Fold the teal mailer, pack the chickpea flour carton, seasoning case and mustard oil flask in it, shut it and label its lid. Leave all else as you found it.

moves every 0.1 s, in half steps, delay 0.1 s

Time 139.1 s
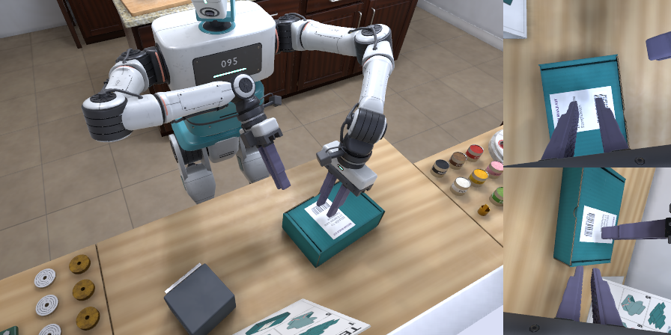C549 R517669380539575447540434437013e427611382 L545682371483598494445496584028e578611447

R473488489 L496532506
R496498498502500502500 L500522502
L502520500
L500516500e498500498
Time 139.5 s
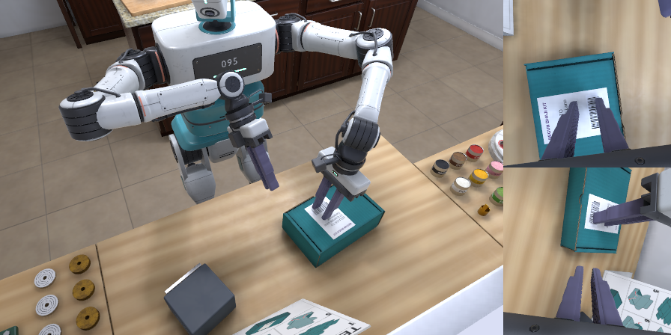C549 R512666378537579452543439433013e416610382 L544688373483598495446495584028e579614447

hold
L500508500498500498500
L500506500490500495500
L498506500484500491500
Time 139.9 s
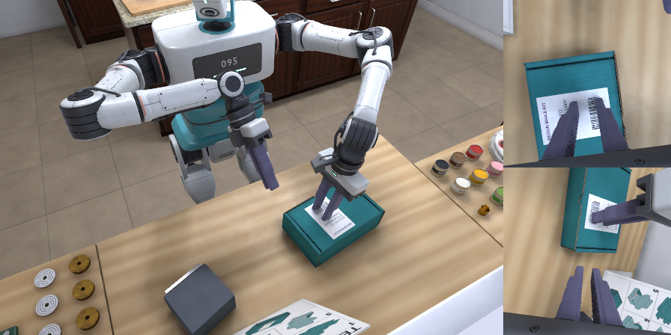C549 R512666378537579452543439433013e417610382 L544689373484598493446498584027e579613447

L498506500483500489500
L498504500488500493500
hold
hold
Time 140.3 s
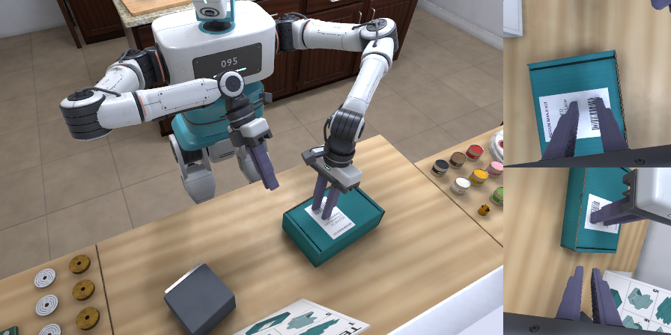C549 R512666378537579452543439433013e417610382 L544689373491598482446510584027e582610451

L498506498500500500500
hold
hold
R500500498500500500540 L500484500
R500500498500500500540 L504460504
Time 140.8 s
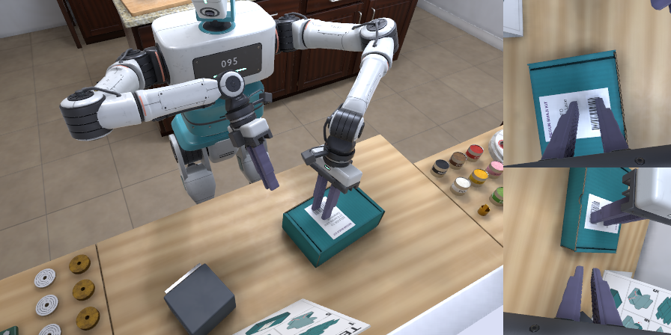C549 R512666378537579452543439433013e417610382 L544688373491598482446510584027e582609451

R500500500500500500540 L521446521498500498500
R500500502500500500540 L540452546496500496500
R502500502500500500523 L559460561494500494500
L566468571494500494500
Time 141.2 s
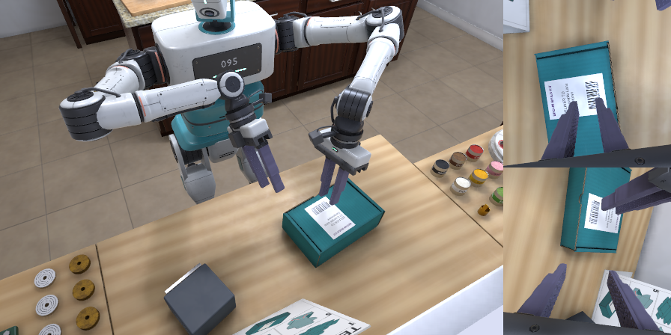C549 R512666378537579452543439433070e417610382 L550678379493598479446514583028e586605458

R500500500 L568470573496500494500e544484588
L568470573496498494500
L568470573496498492500
L568472575496500492500
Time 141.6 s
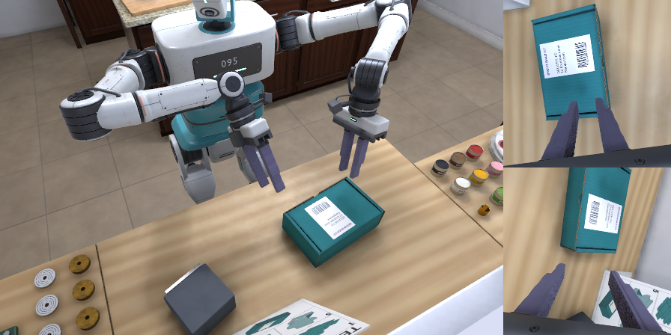C549 R512666378537579452543439433070e417610382 L565671395497597475446520582028e597602478

L568472575496500494500
L564474569496500494500
L540484542
L513494513
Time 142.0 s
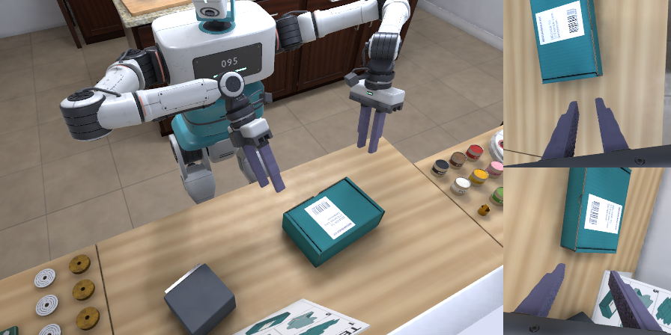C549 R512666378537579452543439433070e417610382 L579666410502595470447526581028e603607499

hold
hold
R500500500
hold
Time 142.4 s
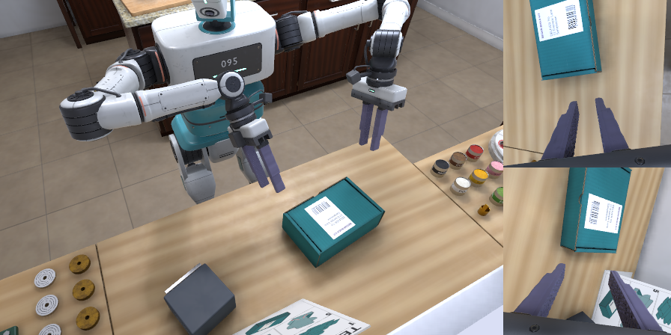C549 R512666378537579452543439433070e417610382 L579665411502596471448526581028e604607501

hold
hold
hold
hold
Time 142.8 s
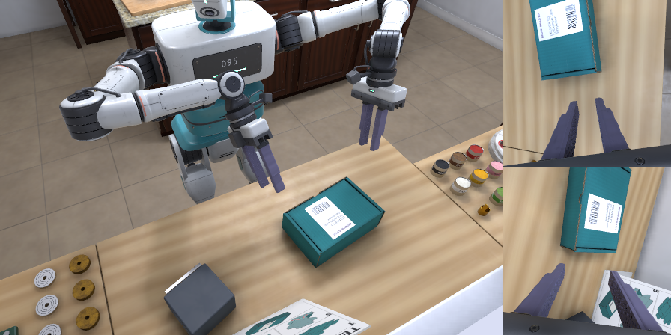C549 R512666378537579452543439433070e417610382 L579665411502596471448526581028e604607501

hold
hold
hold
hold
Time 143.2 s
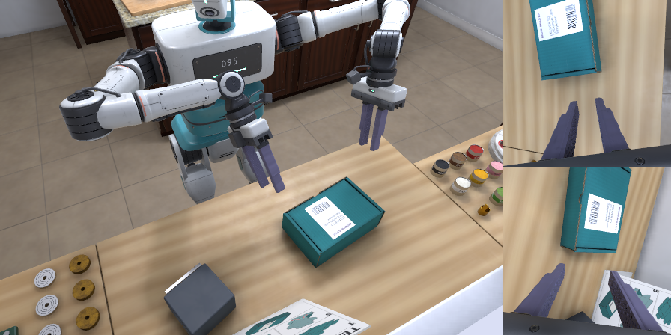C549 R512666378537579452543439433070e417610382 L579665411502596471448526581028e604607501

done
